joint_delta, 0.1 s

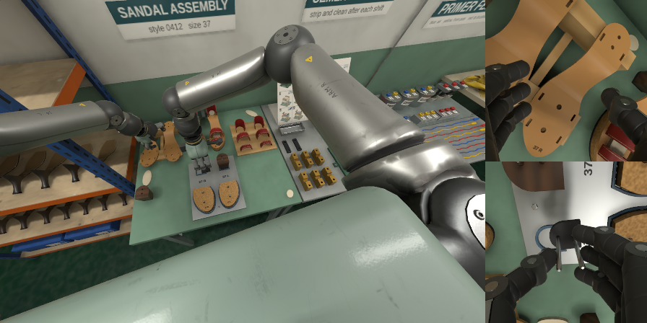R joints 97 3 -115 85 -66 10 -4, 517 18 121, -1 0 -100, -100 7 1, 21, tips 0 -17 144, 23 15 145, 0 21 147, -23 15 145. L joints 95 28 -125 79 -37 -13 -97, 737 199 114, 52 -5 -85, 43 -84 32, 69, tips 0 44 145, 23 -42 147, 0 -43 147, -23 -43 146. Torso joints 835. Base. Head -19 58. Camera 122 -21 707, 50 -17 -85, -33 -94 0

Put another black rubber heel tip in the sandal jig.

R487457490417503524478485t500504499i500500500m500492498r500500500 L481518494464552502298501t500500500i500500500m500500500r500500500 T501 B500500500
